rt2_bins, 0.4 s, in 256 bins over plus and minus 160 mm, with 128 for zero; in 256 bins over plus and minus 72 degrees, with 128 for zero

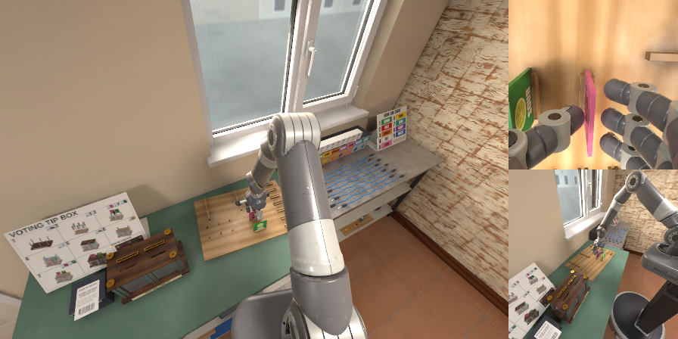R 603 48 84, 11 2 -99, 98 19 11, 15, tips 0 -21 176, 30 18 178, 0 18 178, -30 19 178. Base. Camera 21 144 963, 71 -11 -70, -15 -99 0

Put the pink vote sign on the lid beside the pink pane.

0 128 128 128 128 128 128 240 128 132 128 128 125 129 128 125 129 128 124 128 128 128 128
